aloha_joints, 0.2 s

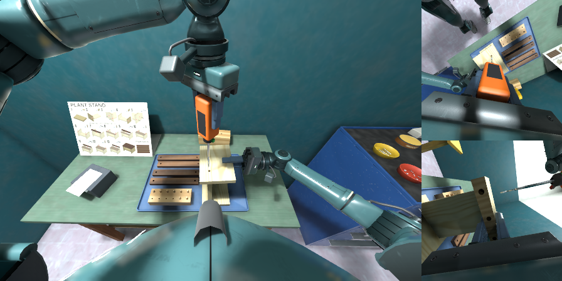R joints 28 40 -50 88 141 -58 -9, 420 -54 217, -4 100 -2, 0 2 100, 18. L joints 112 17 -84 98 112 -99 40, 379 6 448, 1 0 -100, 70 71 0, 42. Torso joints 493. Base. Head 0 45. Camera 110 0 644, 71 0 -71, 0 -100 0
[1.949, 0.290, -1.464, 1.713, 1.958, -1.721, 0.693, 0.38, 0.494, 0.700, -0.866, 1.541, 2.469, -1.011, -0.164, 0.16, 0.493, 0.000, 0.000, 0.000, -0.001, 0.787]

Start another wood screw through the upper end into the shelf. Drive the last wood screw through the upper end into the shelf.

[1.927, 0.291, -1.476, 1.732, 1.936, -1.701, 0.702, 0.29, 0.501, 0.708, -0.877, 1.546, 2.448, -1.000, -0.158, 0.00, 0.493, 0.000, 0.000, 0.000, 0.000, 0.787]
